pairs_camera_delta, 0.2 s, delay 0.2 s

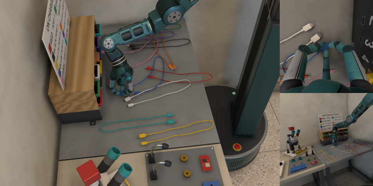R -79 -8 1334, -6 66 75, -79 -49 37, 16, tips 0 -16 153, 14 8 153, -14 8 154. Base. Camera 1058, -6 -62 -78

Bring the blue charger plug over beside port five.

position x=+0 y=-7 z=-8 rotation rx=-0.1 ry=+0.0 rz=+0.0 grip=-15 thumb thumb_x=+0 thumb_y=+7 thumb_z=-3 index index_x=+0 index_y=+0 index_z=+0 middle middle_x=+8 middle_y=-4 middle_z=-4 | base forward=+0 left=+0 turn_left=+0.0
